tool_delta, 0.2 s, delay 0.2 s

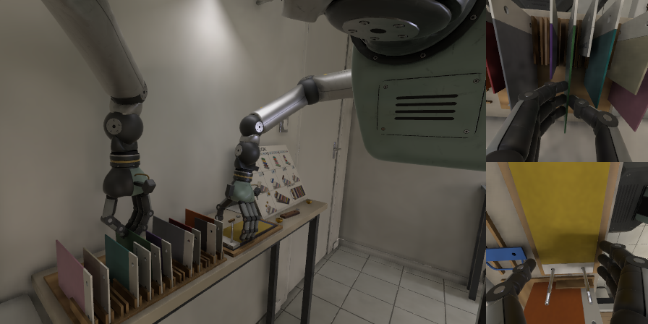R -17 303 697, -15 98 -15, 78 2 -63, 99, tips 0 -60 145, 23 57 146, 0 57 146, -23 57 146. L -252 243 523, 1 100 0, -63 1 -78, 0, tips 0 9 144, 23 -7 146, 0 -7 146, -23 -7 146. Base. Camera 1166, 1 14 99, 100 -5 0

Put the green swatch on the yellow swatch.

R495498469498519500510t500496500i500505500m500505500r500505500 L500500467t500479488i500512495m500512495r500511495 B500500500
